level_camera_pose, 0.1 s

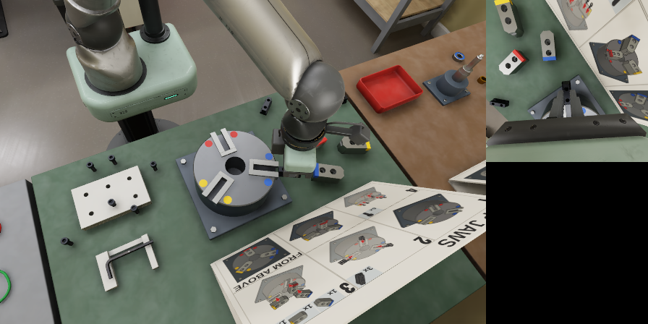R 142 514 245, 10 99 -2, -8 -1 -100, 11. Base. Camera 618, 8 89 44, 100 -9 0
R536629311510599498492499400011 B500500500

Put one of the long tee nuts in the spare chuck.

R535628311509600498492499400000
